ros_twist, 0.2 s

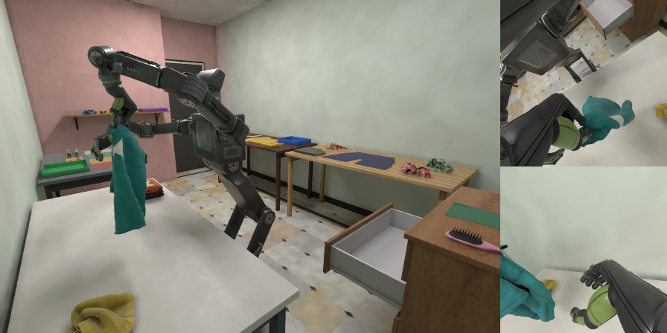R 528 -29 1154, -6 78 -62, 100 8 1, 50, tips 15 14 124, 21 79 126, 4 79 125, -12 80 122, -28 82 109. L 507 177 1285, 43 0 -91, 89 19 42, 0, tips 16 -37 124, 17 -52 126, 6 -45 62, -10 -43 56, -22 -42 51. Base. Camera 642 1142 1370, -57 -78 -27, -81 59 -2

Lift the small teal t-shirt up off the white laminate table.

right_twist: {linear: {x: 0.019, y: 0.073, z: -0.016}, angular: {x: -0.02, y: 0.01, z: 0.68}}
right_gripper: {position: 0.050}
right_thumb: {thumb_x: 0.000, thumb_y: 0.000, thumb_z: 0.000}
right_index: {index_x: 0.000, index_y: 0.000, index_z: 0.000}
right_middle: {middle_x: 0.000, middle_y: 0.000, middle_z: 0.000}
right_ring: {ring_x: 0.000, ring_y: 0.000, ring_z: 0.000}
right_little: {little_x: 0.000, little_y: 0.000, little_z: 0.000}
left_twist: {linear: {x: -0.020, y: 0.009, z: -0.001}, angular: {x: 0.13, y: -0.03, z: -0.27}}
left_gripper: {position: 0.000}
left_thumb: {thumb_x: 0.000, thumb_y: 0.000, thumb_z: 0.000}
left_index: {index_x: 0.000, index_y: 0.000, index_z: 0.000}
left_middle: {middle_x: 0.000, middle_y: 0.000, middle_z: 0.000}
left_ring: {ring_x: 0.000, ring_y: 0.000, ring_z: 0.000}
left_little: {little_x: 0.000, little_y: 0.000, little_z: 0.000}
cmd_vel: {linear: {x: 0.000, y: 0.000}, angular: {z: 0.00}}
